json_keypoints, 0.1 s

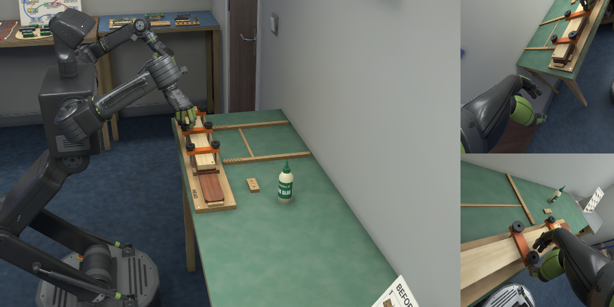R 405 -3 109, 0 0 -100, 58 -82 0, 37, tips 15 20 124, 24 73 125, 6 72 125, -10 40 66, -21 39 60. L 370 437 159, 0 0 -100, -82 58 0, 37, tips 15 -21 124, 23 -73 125, 6 -73 125, -10 -40 66, -22 -39 60. Base. Camera 235 -1685 916, 17 86 -48, 98 -20 0
{"right": {"points": [405.5, -2.8, 228.6, 388.6, 20.0, 108.5, 421.6, -26.7, 108.6], "thumb": [14.6, 20.5, 123.9], "index": [24.1, 73.0, 125.4], "middle": [5.9, 72.4, 125.5], "ring": [-9.9, 40.0, 66.0], "little": [-21.4, 39.3, 59.7]}, "left": {"points": [370.3, 436.8, 278.8, 346.6, 453.7, 158.9, 393.4, 420.7, 158.6], "thumb": [15.3, -20.7, 124.5], "index": [23.4, -72.8, 125.3], "middle": [6.1, -73.0, 125.0], "ring": [-9.7, -40.2, 65.9], "little": [-21.7, -39.0, 59.9]}, "base": [0.0, 0.0, 0.000]}

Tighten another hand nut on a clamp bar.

{"right": {"points": [406.0, -8.1, 257.5, 388.2, 13.9, 137.5, 422.8, -31.6, 137.6], "thumb": [14.8, 20.6, 123.9], "index": [24.3, 73.0, 125.4], "middle": [5.8, 72.8, 125.0], "ring": [-10.0, 39.8, 66.3], "little": [-21.2, 39.3, 59.8]}, "left": {"points": [378.1, 418.2, 289.2, 352.8, 431.5, 169.2, 404.4, 406.2, 169.3], "thumb": [15.3, -20.8, 124.5], "index": [23.4, -73.6, 125.3], "middle": [6.2, -73.0, 125.0], "ring": [-9.7, -40.2, 66.0], "little": [-21.4, -39.2, 59.8]}, "base": [-0.1, 0.1, 0.000]}
